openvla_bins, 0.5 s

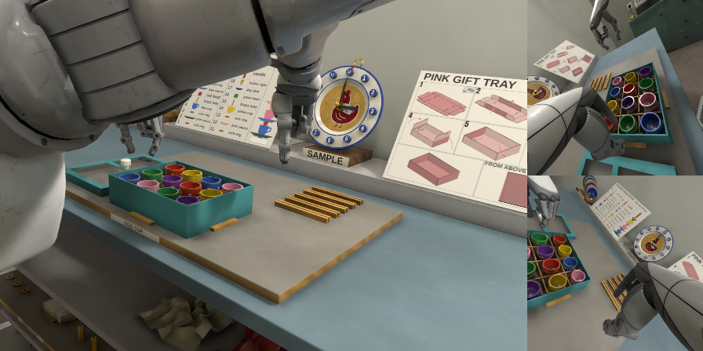R 37 -43 732, -6 96 29, 14 -28 95, 29, tips 13 19 134, 16 82 136, 7 47 80, -11 44 71. L -261 -58 912, -6 96 29, -99 -10 12, 17, tips 15 -27 134, 17 -74 135, 6 -47 79, -11 -43 71. Camera 349, 7 -95 -29

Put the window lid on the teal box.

128 128 128 128 128 128 70 128 128 128 128 128 128 128 128 128 128 128 128 80 113 203 128 128 128 47 128 128 128 128 128 128 128 128 128 128 128 128
